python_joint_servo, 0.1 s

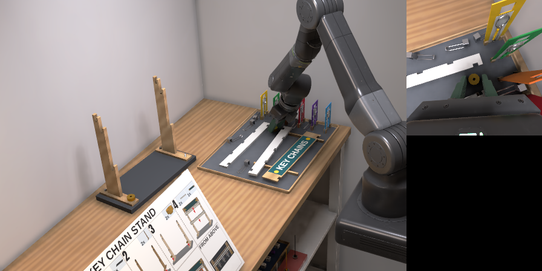R joints 31 53 85 27 16 -40, 556 -333 25, 45 -12 -88, -27 -96 0, 36. Torso joints 489. Base. Camera -242 1352 1107, 47 -72 -51, -86 -51 -8
arm.servo_j([0.540, 0.932, 1.485, 0.472, 0.281, -0.696])
arm.gripper.move(0.036)
torso.move(0.489)
base.move(0.000, 0.000, 0.000)

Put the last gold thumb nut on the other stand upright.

arm.servo_j([0.538, 0.938, 1.483, 0.469, 0.277, -0.692])
